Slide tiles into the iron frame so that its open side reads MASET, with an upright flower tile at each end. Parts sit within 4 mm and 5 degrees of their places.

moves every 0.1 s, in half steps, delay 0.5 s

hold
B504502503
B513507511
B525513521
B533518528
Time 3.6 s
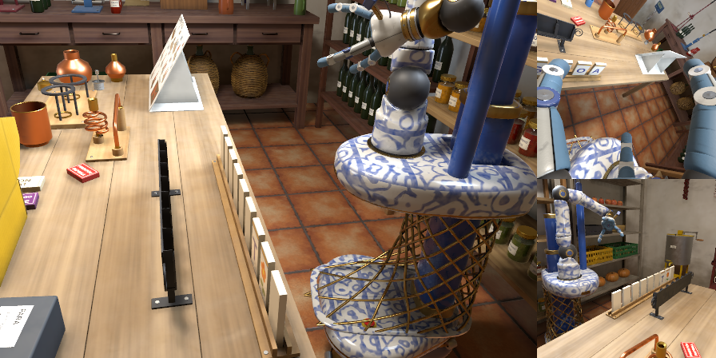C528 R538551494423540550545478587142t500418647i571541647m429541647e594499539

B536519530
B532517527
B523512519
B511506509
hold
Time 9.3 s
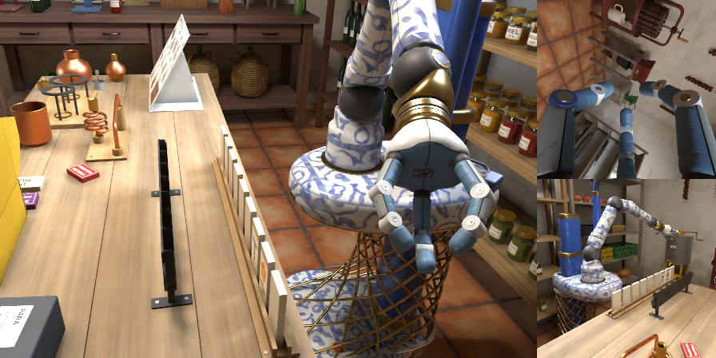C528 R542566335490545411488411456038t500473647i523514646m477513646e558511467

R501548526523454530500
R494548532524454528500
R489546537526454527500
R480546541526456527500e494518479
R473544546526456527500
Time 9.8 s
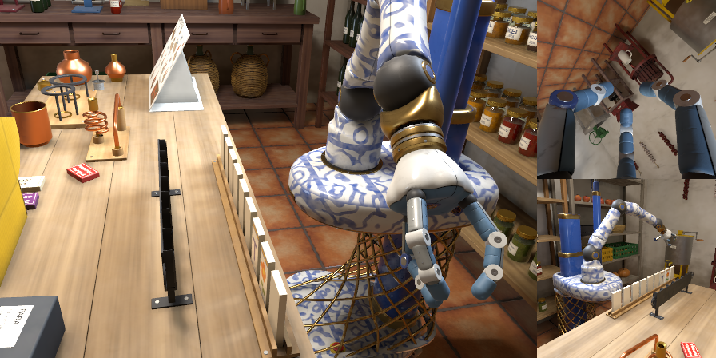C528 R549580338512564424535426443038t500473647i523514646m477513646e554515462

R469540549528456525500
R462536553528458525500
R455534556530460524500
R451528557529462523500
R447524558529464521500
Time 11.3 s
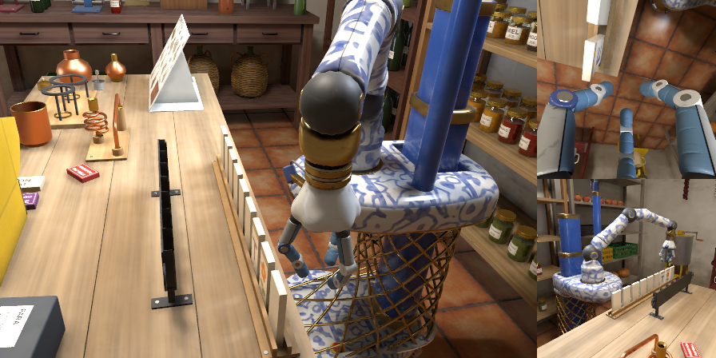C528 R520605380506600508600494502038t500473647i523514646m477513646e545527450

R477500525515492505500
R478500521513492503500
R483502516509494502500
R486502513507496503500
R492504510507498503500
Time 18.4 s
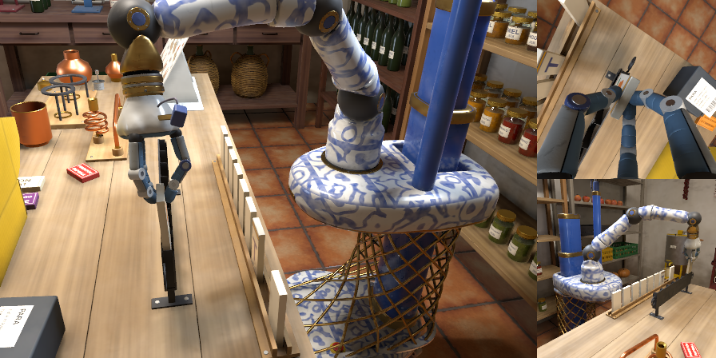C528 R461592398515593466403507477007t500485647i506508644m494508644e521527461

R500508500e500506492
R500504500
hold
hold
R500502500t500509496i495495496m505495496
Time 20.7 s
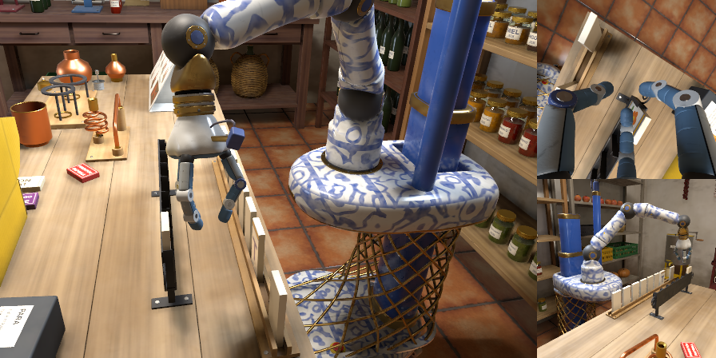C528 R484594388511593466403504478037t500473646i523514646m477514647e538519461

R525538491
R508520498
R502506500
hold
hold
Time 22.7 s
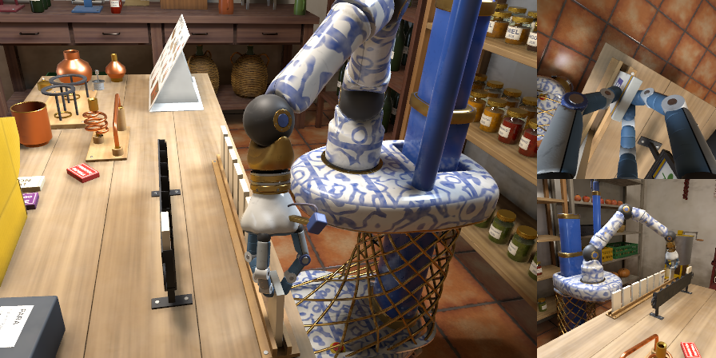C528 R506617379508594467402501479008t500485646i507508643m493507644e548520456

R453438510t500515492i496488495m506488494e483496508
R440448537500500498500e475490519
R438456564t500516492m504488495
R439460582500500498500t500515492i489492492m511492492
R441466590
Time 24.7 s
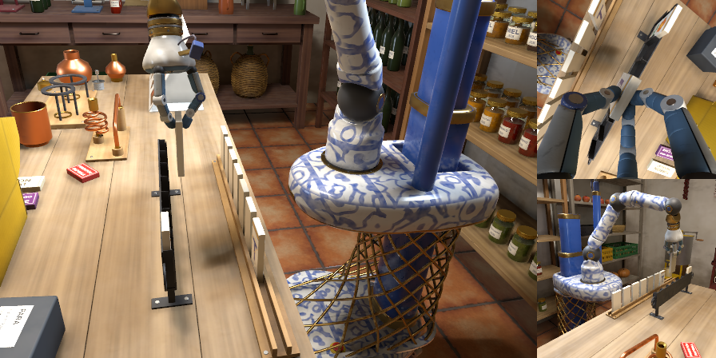C528 R457575446513593467403506477007t500484646i506507643m494507643e529509483

hold
hold
hold
R500510498
R500522498e500504490
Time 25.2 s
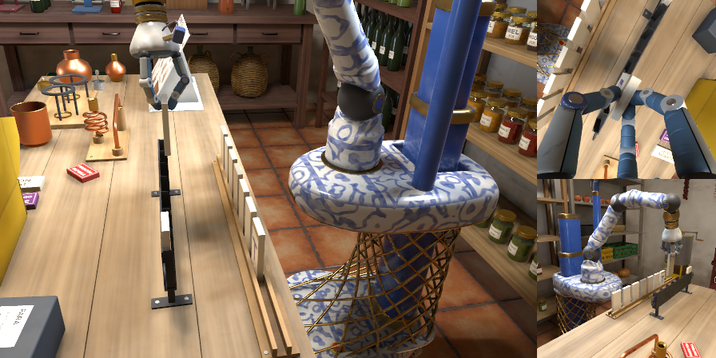C528 R450575458514593467403507477007t500484646i506507643m494507643e523511485

R500532498
R498536498
R494532499498498500500
R489526498
R485520497
R483518497
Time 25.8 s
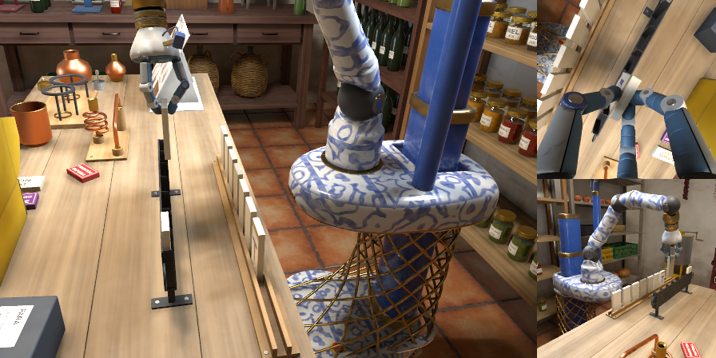C528 R450578458514593467403507477007t500484646i506507643m494507643e523512484

R489524498
R498534498
R504546499
R504554501
R502550502
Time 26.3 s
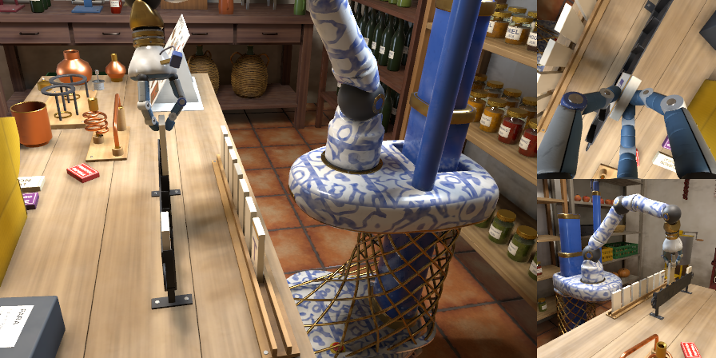C528 R448586457515593466403506476007t500484646i506507643m494507643e519515482

R502542502
R502532502e496508489
R500522500
R500510500
hold
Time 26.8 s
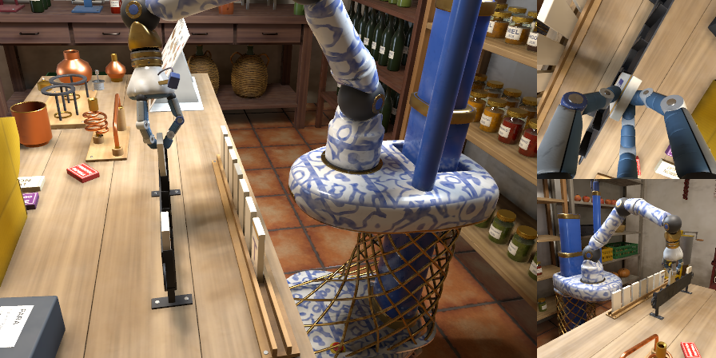C528 R448598457515593466403507476007t500484646i506507643m494507643e517517480

hold
Rt500511495i493493495m507493494
R498500500t500504498i498498498m503498498
Rt500499500i501500500m499500500
R500498500t500499500i501501500m499500500
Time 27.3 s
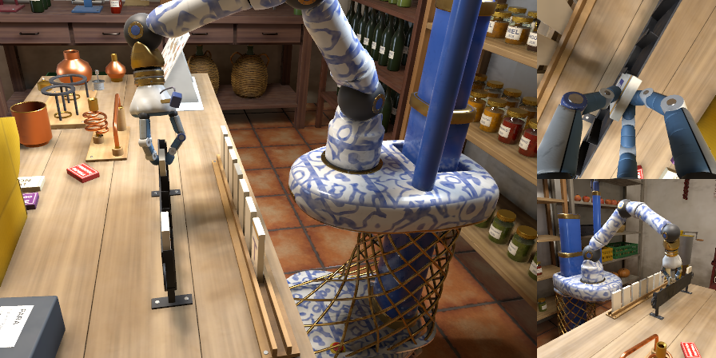C528 R448604457514593466403506476007t500484646i506507643m494507643e516518479

R500496500t500499500i501501500m498501500
R500490500t500498500i502501500m498501500
R500474502t500495500i507503501m492504501
R502456502t500491500i512504502m487505502
R513438503t500493500i511504503m488504503
R526428509502500502500t500497500i508503502m492502502
R551446518503502504500i505502501m495501501
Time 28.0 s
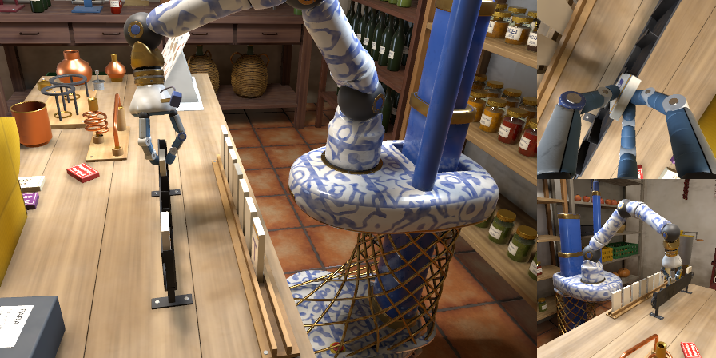C528 R448603457514593466403506476012t500481646i508509643m492508643e516518479

R574476523i503501501
R588504529500502502500
R592526530501500504500
R592540530503500504500
R588550529503502504500
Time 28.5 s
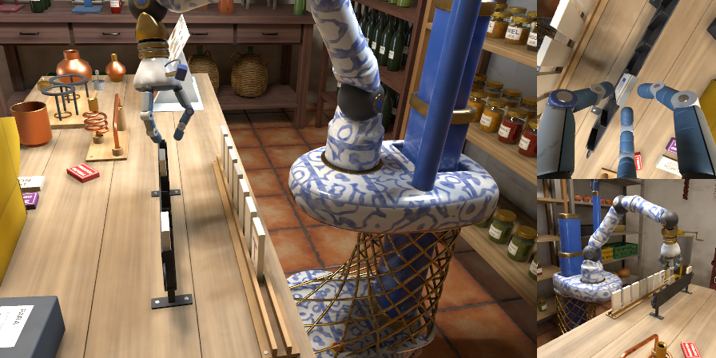C528 R454588459512594467403505477035t500473646i521513646m478513646e525510484

R574560523
R557564519
R533558510502500500500
R513544505
R502522502
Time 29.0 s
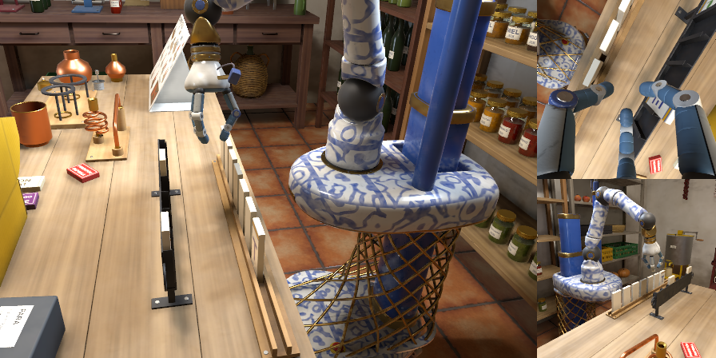C528 R478596466508594468402501478037t500473646i523514647m477513646e545501501

R500506500
hold
hold
R498512500t500502500i498498500m502499500
R498526498t500508500i493495500m507496500
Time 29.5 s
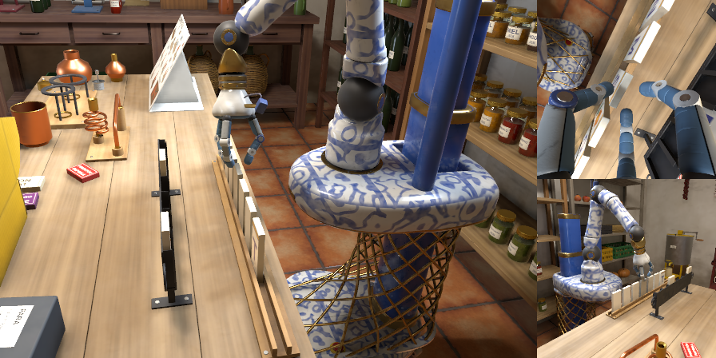C528 R486609469508595469402501479037t500473646i523514647m477513646e546500502

R498530498t500511500i490494500m510494500
R498528500t500512500i489494500m510494500
R502520502t500501499i498499499m502499499e494504481
R502512500t500505497i493495495m506496496
R502506500t500511494i488491492m511492493
Rt500514493i485490490m514490491
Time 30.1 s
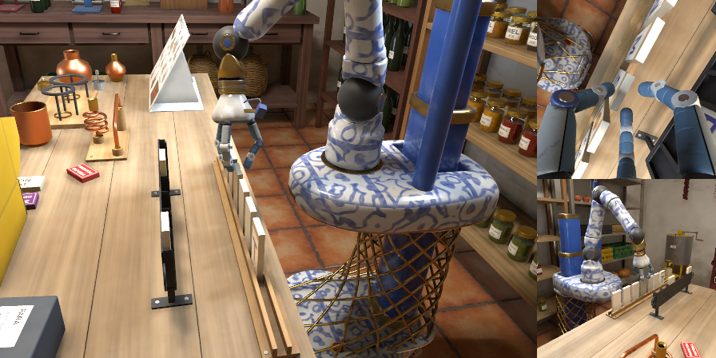C528 R486612469508595469402501479028t500478647i519511647m480511646e543501499

Rt500514493i489491492
R502496500t500515492i492490494m508491494
R500482500t500515493i494490495m507490495
R498466500i495489495m506490495
R496450501
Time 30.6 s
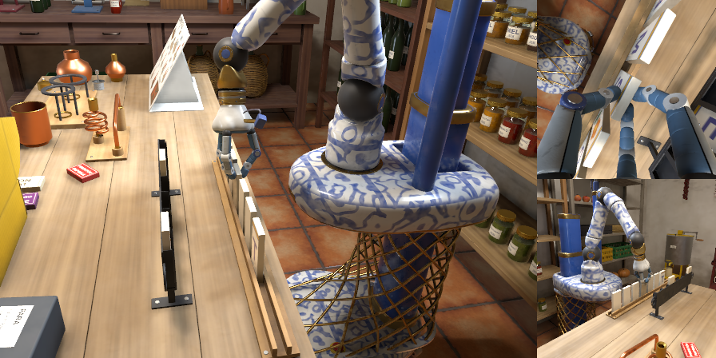C528 R486616469508595469402501479010t500484646i509508644m491507644e542502496

R489438496
R467426488t500514493i489491493m510492493
R446422478502500498500
R437426464
R439430451499498496500
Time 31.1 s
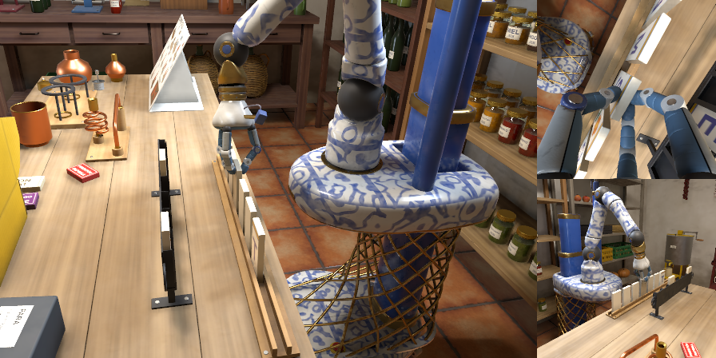C528 R486611469508595469402501479008t500484646i507507643m492507643e545501501

R442432445499498496500
R441434443499498496500
R443436442499498496500
R443440442499498496500
R450452447i492490493m509491493
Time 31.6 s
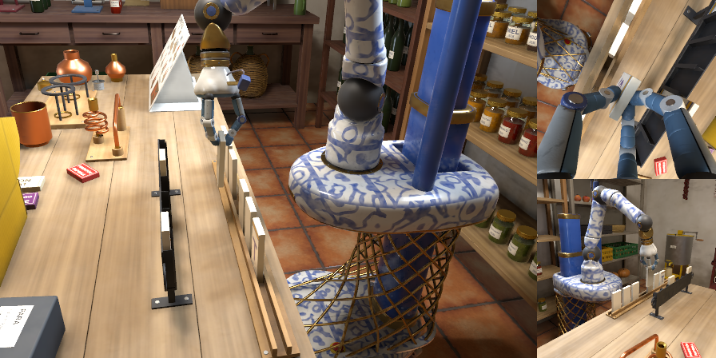C528 R474592463509595470402502479007t500484646i506507643m493507643e542502496

R458470456e459532461
R473494471
R487514484
R495512495
hold
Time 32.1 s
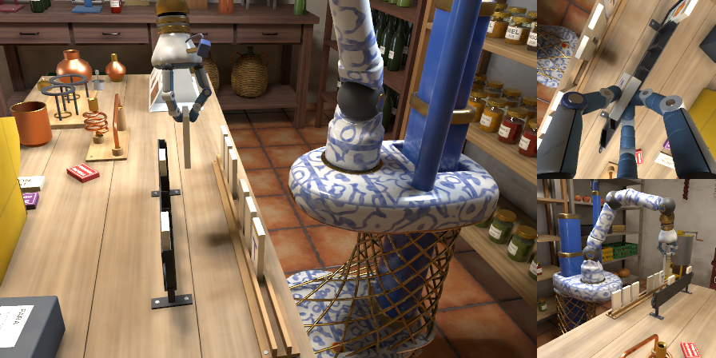C528 R459574448513595470403506477007t500484646i506507643m493507643e529509483

hold
hold
R500510500500498498500
R500524500498496498500
R498534500498496498500
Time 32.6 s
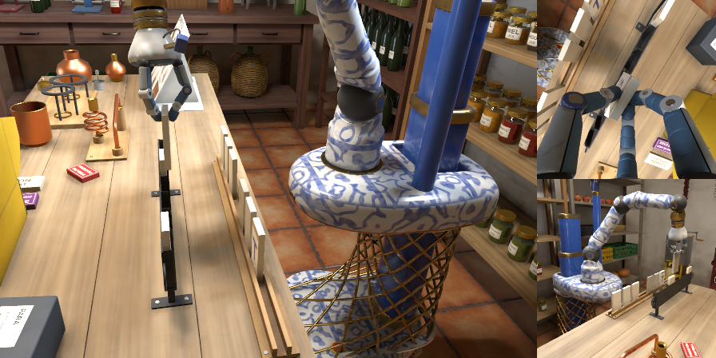C528 R454574443514594470403506477007t500484646i506507643m493507643e525513479

R498538500
R494534499
R489526498
R485520497i492489493
R485518495
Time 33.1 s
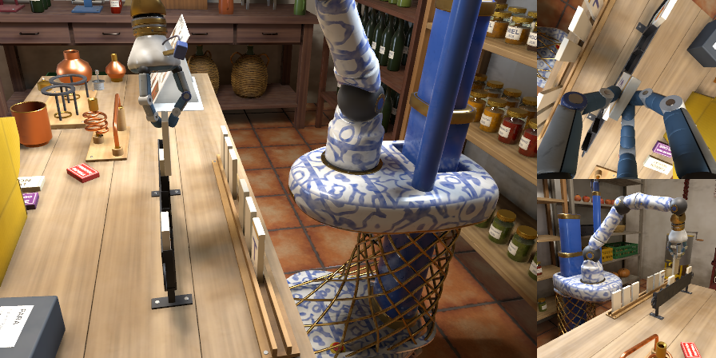C528 R454579443515594469404507475007t500484646i506507643m493507643e524514479

R489524498
R496534501
R502546502
R504552501
R504550501
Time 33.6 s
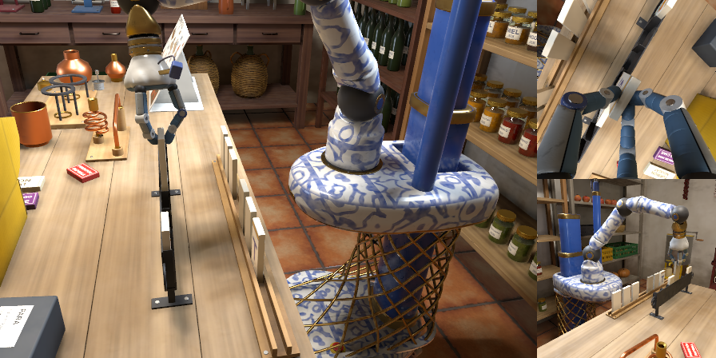C528 R451586442515594469404507474007t500484646i506507643m493506643e521516477

R502544502e497508484
R500532500e497508486
R500522500
Rt500515493i493488493m508491494
hold
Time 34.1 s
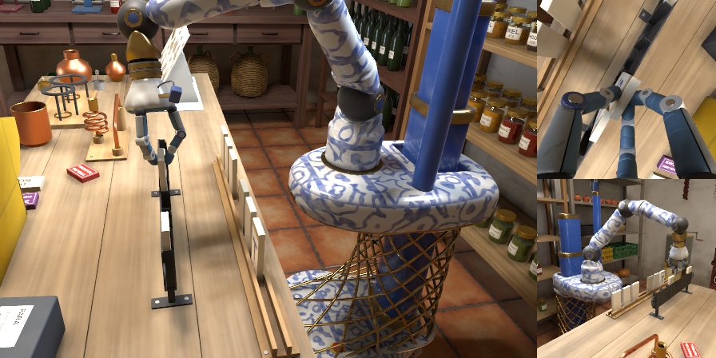C528 R451599442515594469404507474007t500484646i506507643m493506643e519518475

hold
Rt500508497i496494497m504495498
Rt500501500i499500500m500501500
R500500500t500499500i501501500m499501500
Rt500499500i501501500m498501500
R500498500t500498500i502501500
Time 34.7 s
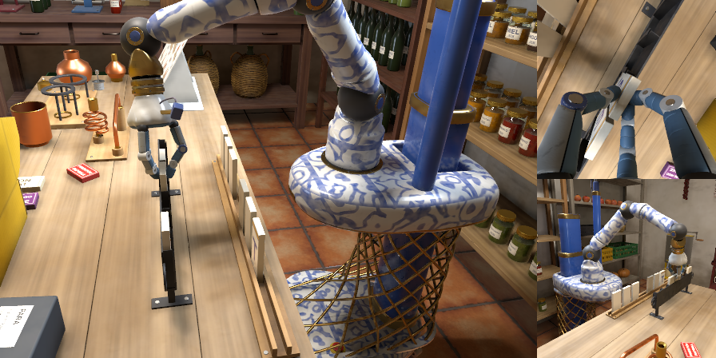C528 R451603442515594469404507474009t500483647i506507644m493507643e519519473

R500490500t500498499i503501500m497501500
R500474500t500491499i512505501m490504501
R502458500i513505502m488505502
R511440504t500495500i511504502m490504502
R524430507500500502500i506502502m493503502
R548450513i504501502
R569480516500502502500
R584510519498504502500i501500500
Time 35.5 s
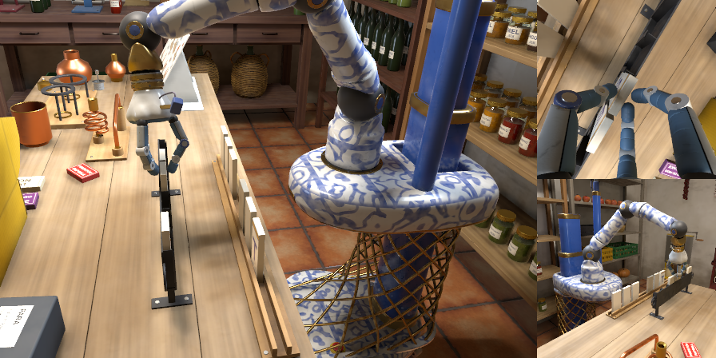C528 R451598442515594469404507474027t500474646i516511644m484511644e520518474

R590532522499504504500
R590546522501502504500
R588550521500502502500
R579552518500502502500
R567554517500502502500
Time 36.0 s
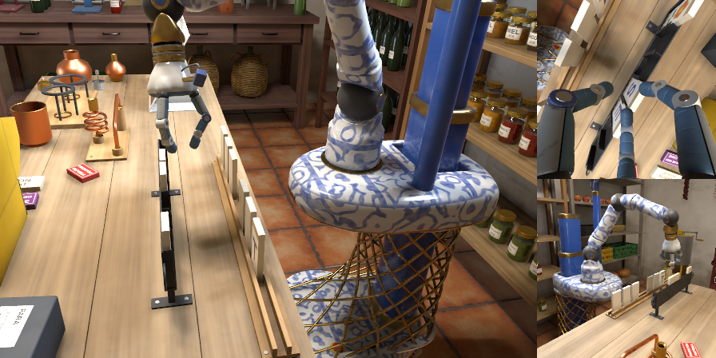C528 R465590445512594468403504476037t500473646i523513647m477514646e534507484

R543548511
R520536506
R506522501
hold
hold
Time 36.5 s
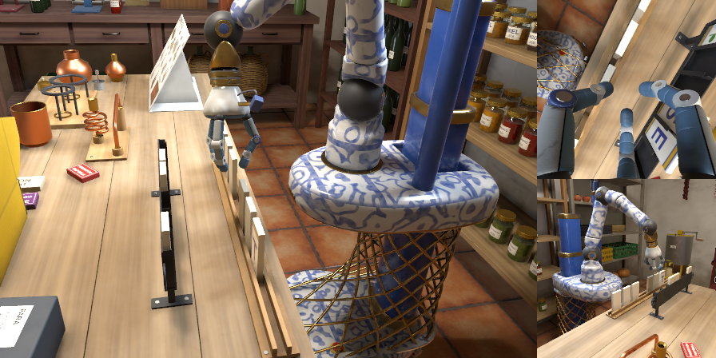C528 R488603450508594468402501478037t500473646i523513646m477514646e546501498

hold
R498512500t500505500i496497500m504497500
R498528500t500510500i491495500m509495500
R498534498t500511500i490494500m509494500e490508469
R498530500t500511500i490494500m510494500e492508471
R500520500t500503499i495497498m504497498
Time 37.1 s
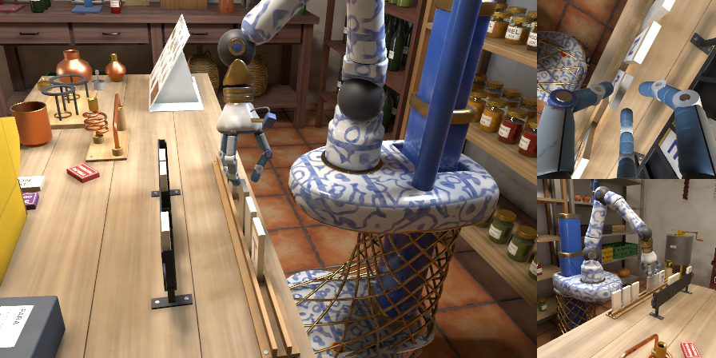C528 R490609451508594468402501479037t500473646i523513646m477514646e546501497

R502512502t500507496i491494494m509494495
Rt500513492i486490489m513491490
Rm512491492
R502502500t500515493i489489493m510490493
R502498500i492489494m507490494
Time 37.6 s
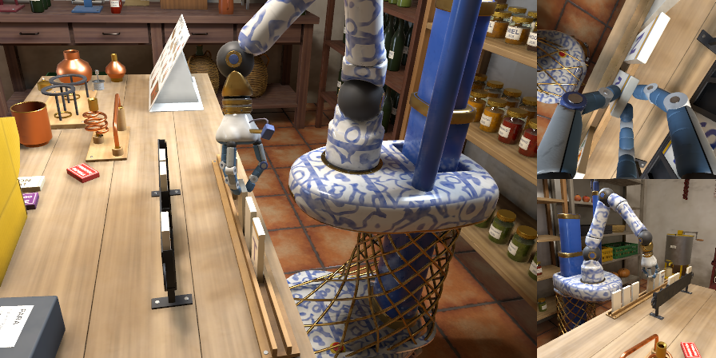C528 R490615451508594468402501479015t500484647i513508647m487508647e543503491

R500482500t500513494m507489495
R498464500t500514493i493488494
R492442500
R481430496
R463422481i494488494m506489494
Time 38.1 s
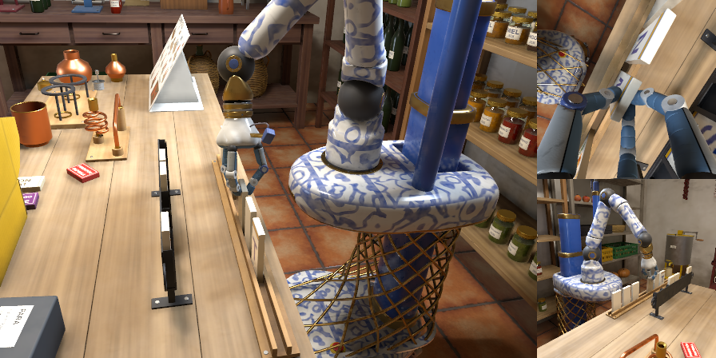C528 R491616451508594468402501479008t500485645i507507643m493507643e543503491

R448424466500500498500
R442428447501498496500i495488494m505489494
R445432432501498496500
R450436425499498496500
R451436420t500516492i496488495m504489495
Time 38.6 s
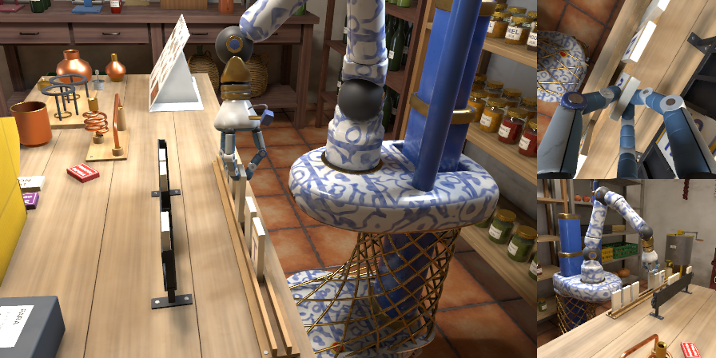C528 R487603450508594468402501479007t500484646i507506644m493506644e546501497

R450438418499498496500
R452442418
R456454425t500517491i497487495m503488495
R464468436498500498500
R477494458e468534466
